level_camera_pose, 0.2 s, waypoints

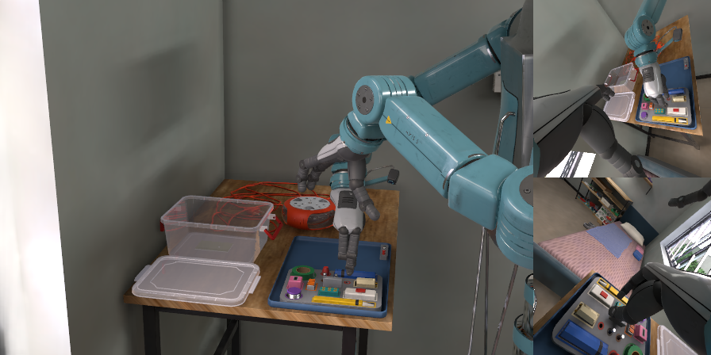R 158 531 1154, 2 100 -4, -21 -4 -98, 9, tips 16 29 125, 16 64 125, 6 44 69. L 118 374 1031, 0 100 0, 56 0 -83, 96, tips 15 36 106, 21 -129 107, 4 -130 108. Base. Camera 598, 0 30 95, 100 -1 0
R540633538502600496479496402009t500500500i500500500m500500500 L530593508500600500556500417096t500500500i500500500m500500500 B500500500

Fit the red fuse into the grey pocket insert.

R546633551502600496479496402008t499501499m500501502 Lt500500501
